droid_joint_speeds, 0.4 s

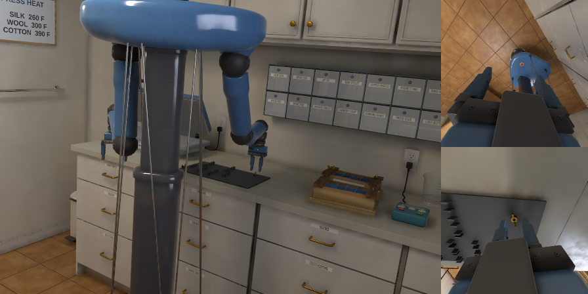R joints 12 26 69 0 -96 -3, 583 -322 50, 0 0 -100, -15 -99 0, 33. L joints 30 -14 127 0 -113 -15, 300 343 92, 0 0 -100, 26 -97 0, 94. Torso joints 824. Base. Camera -1497 -399 591, 97 13 -21, 15 -99 9

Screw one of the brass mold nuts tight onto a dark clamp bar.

[0.00, 0.00, -0.13, 0.00, 0.12, -0.01, 0.83, 0.00, 0.00, 0.00, 0.00, 0.00, 0.00, 0.00, 0.000, 0.000, 0.000, 0.000]
